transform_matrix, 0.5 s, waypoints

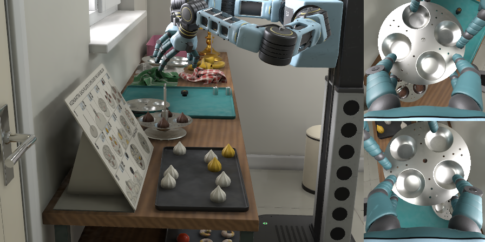R 527 75 223, 11 56 -82, 98 -20 0, 108, tips 18 -62 131, 19 62 131, -19 62 131, -19 -62 131. L 510 180 223, 28 -50 -82, -87 -48 0, 107, tips 19 62 131, 19 -62 131, -19 -62 131, -19 62 131. Base. Camera 408 1924 564, 4 -95 -30, -100 -5 1
right matrix: 0.163 0.980 0.113 0.527 0.804 -0.198 0.561 0.075 0.572 0.000 -0.820 0.223; gripper: 0.108; thumb: 0.018 -0.062 0.131; index: 0.019 0.062 0.131; middle: -0.019 0.062 0.131; ring: -0.019 -0.062 0.131
left matrix: 0.396 -0.875 0.280 0.510 -0.718 -0.485 -0.499 0.180 0.572 -0.004 -0.820 0.223; gripper: 0.107; thumb: 0.019 0.062 0.131; index: 0.019 -0.062 0.131; middle: -0.019 -0.062 0.131; ring: -0.019 0.062 0.131
base: 0.000 0.000 0.000

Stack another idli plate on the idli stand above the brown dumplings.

right matrix: 0.162 0.980 0.114 0.526 0.806 -0.198 0.558 0.079 0.570 0.001 -0.822 0.223; thumb: 0.018 -0.062 0.130; middle: -0.019 0.055 0.132; ring: -0.019 -0.059 0.133
left matrix: 0.392 -0.877 0.277 0.510 -0.720 -0.480 -0.501 0.179 0.573 -0.003 -0.820 0.223; gripper: 0.108; index: 0.019 -0.063 0.132; middle: -0.019 -0.055 0.133; ring: -0.019 0.059 0.132
base: 0.000 0.018 0.000
